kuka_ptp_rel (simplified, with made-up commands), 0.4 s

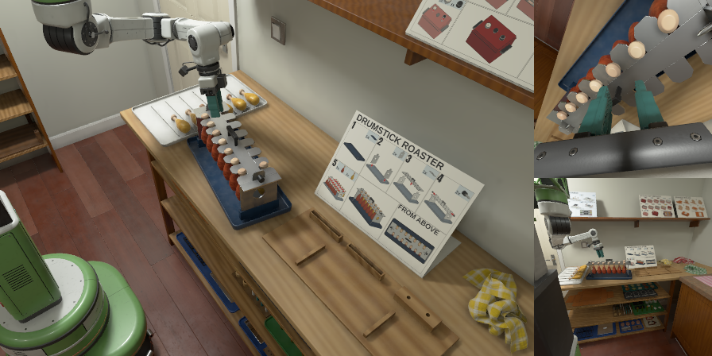R joints -32 69 85 122 -77 -91 -40, 629 -221 1124, -3 -23 -97, 73 66 -18, 33. Torso joints 594. Base. Camera 31 -1208 1905, 46 57 -68, 78 -63 0

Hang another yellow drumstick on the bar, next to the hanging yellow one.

PTP_REL {A1 -18.51, A2 1.56, A3 3.24, A4 7.17, A5 -1.66, A6 0.40, A7 24.35}
